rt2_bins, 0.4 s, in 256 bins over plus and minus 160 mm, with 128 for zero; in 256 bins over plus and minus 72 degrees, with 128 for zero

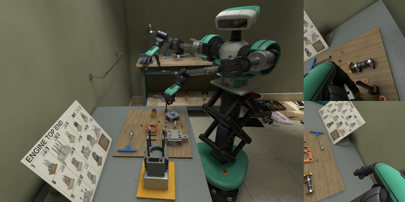R 508 -245 321, 0 1 -100, 98 17 1, 96, tips 15 -13 123, 23 104 125, 6 106 125, -10 40 66, -22 39 59. L 461 -99 99, -1 1 -100, -99 15 1, 0, tips 15 -36 124, 16 -58 126, 7 -44 69, -10 -41 61, -22 -40 55. Base. Camera 1035 806 646, -39 -81 -44, -89 45 -4

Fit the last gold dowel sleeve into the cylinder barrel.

0 128 128 128 128 128 128 0 128 128 128 128 128 128 128 128 128 128 128 128 128 128 128 129 128 142 128 128 128 255 128 128 128 128 128 128 128 128 128 128 128 128 128 128 128 128 128 128
